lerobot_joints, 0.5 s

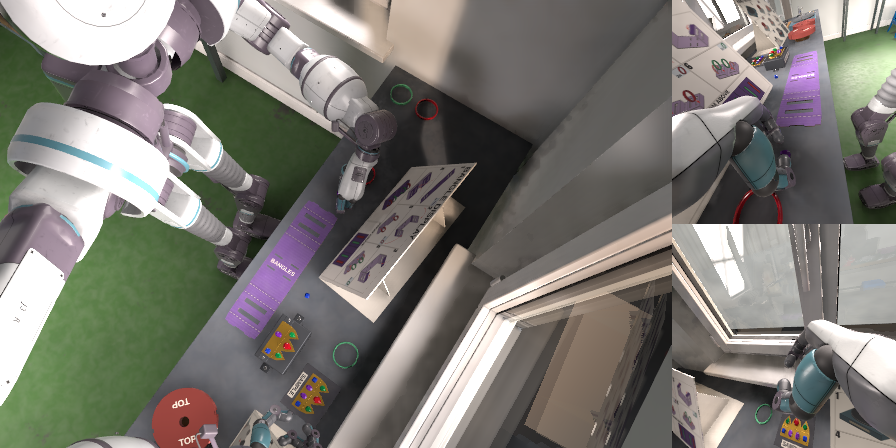R joints -6 126 -43 118 77 36 73, 461 -497 305, 19 68 -71, 97 -26 0, 12, tips 24 35 133, 26 81 135, 9 54 93. L joints 11 29 -25 113 62 -82 -44, 376 85 8, -24 -4 -97, -17 99 0, 12, tips 25 -35 133, 26 -81 135, 9 -54 93. Torso joints 549. Camera 513 -391 1420, -9 26 -96, 96 29 -1
{"right_j1.pos": -6.4, "right_j2.pos": 126.0, "right_j3.pos": -43.5, "right_j4.pos": 118.5, "right_j5.pos": 77.4, "right_j6.pos": 36.4, "right_j7.pos": 73.3, "right_grip.pos": 10, "right_thumb_x.pos": 24.3, "right_thumb_y.pos": 35.5, "right_thumb_z.pos": 132.9, "right_index_x.pos": 25.9, "right_index_y.pos": 80.7, "right_index_z.pos": 135.2, "right_middle_x.pos": 8.8, "right_middle_y.pos": 54.4, "right_middle_z.pos": 92.9, "left_j1.pos": 10.5, "left_j2.pos": 29.2, "left_j3.pos": -24.5, "left_j4.pos": 113.3, "left_j5.pos": 61.6, "left_j6.pos": -82.0, "left_j7.pos": -43.5, "left_grip.pos": 10, "left_thumb_x.pos": 24.5, "left_thumb_y.pos": -35.2, "left_thumb_z.pos": 133.1, "left_index_x.pos": 25.7, "left_index_y.pos": -81.2, "left_index_z.pos": 135.5, "left_middle_x.pos": 8.7, "left_middle_y.pos": -54.0, "left_middle_z.pos": 92.7, "t1.pos": 548.6}

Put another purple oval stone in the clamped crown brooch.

{"right_j1.pos": -6.5, "right_j2.pos": 126.1, "right_j3.pos": -43.4, "right_j4.pos": 118.4, "right_j5.pos": 77.4, "right_j6.pos": 36.4, "right_j7.pos": 73.4, "right_grip.pos": 10, "right_thumb_x.pos": 24.5, "right_thumb_y.pos": 35.6, "right_thumb_z.pos": 132.9, "right_index_x.pos": 25.9, "right_index_y.pos": 80.9, "right_index_z.pos": 135.6, "right_middle_x.pos": 8.8, "right_middle_y.pos": 54.4, "right_middle_z.pos": 93.0, "left_j1.pos": 10.2, "left_j2.pos": 29.0, "left_j3.pos": -24.8, "left_j4.pos": 112.2, "left_j5.pos": 61.2, "left_j6.pos": -80.9, "left_j7.pos": -44.6, "left_grip.pos": 9, "left_thumb_x.pos": 23.6, "left_thumb_y.pos": -36.2, "left_thumb_z.pos": 133.8, "left_index_x.pos": 25.7, "left_index_y.pos": -81.1, "left_index_z.pos": 135.4, "left_middle_x.pos": 8.7, "left_middle_y.pos": -54.0, "left_middle_z.pos": 92.3, "t1.pos": 548.5}
